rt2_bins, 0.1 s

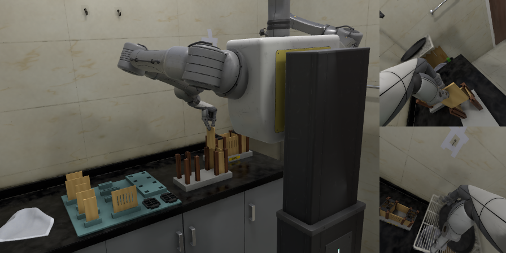R 634 -481 532, 0 0 -100, 99 -14 0, 104, tips 9 -10 133, 25 112 135, 7 113 135, -11 113 131. L 596 -119 261, 0 -7 -100, -1 100 -7, 0, tips 17 -44 134, 18 -57 136, 7 -49 68, -11 -46 60. Base. Camera -608 692 647, 84 -48 -25, -51 -86 -5

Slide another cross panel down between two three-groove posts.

0 128 128 128 128 128 128 0 128 128 128 128 128 128 128 128 128 128 128 128 128 128 126 128 128 128 255 128 128 128 128 128 128 128 128 128 128 128 128 128 128 128
